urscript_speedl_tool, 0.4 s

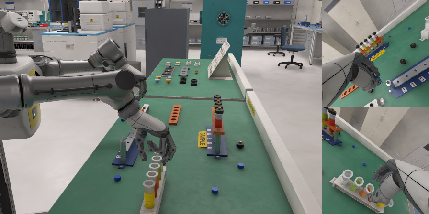R -19 416 761, 0 100 0, 99 0 -14, 41, tips 14 22 134, 26 79 135, 6 79 135, -11 44 71. L -110 387 1242, 0 100 0, -99 0 14, 4, tips 17 -42 134, 25 -63 135, 7 -60 135, -11 -46 61. Base. Camera 567, 0 33 94, 100 0 0

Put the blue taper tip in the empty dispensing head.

speedl(in_tool([0.000, 0.000, 0.000, 0.00, 0.00, 0.00]), a=5) # right
rq_move(154) # right
set_thumb([0.000, 0.000, 0.000]) # right
set_index([0.000, 0.000, 0.000]) # right
set_middle([0.000, 0.000, 0.000]) # right
set_ring([0.000, 0.000, 0.000]) # right
speedl(in_tool([0.180, -0.010, 0.108, 0.00, 0.00, 0.00]), a=5) # left
rq_move(255) # left
set_thumb([0.000, 0.000, 0.000]) # left
set_index([0.000, 0.000, 0.000]) # left
set_middle([0.000, 0.000, 0.000]) # left
set_ring([0.000, 0.000, 0.000]) # left
set_base([0.000, 0.000, 0.000])
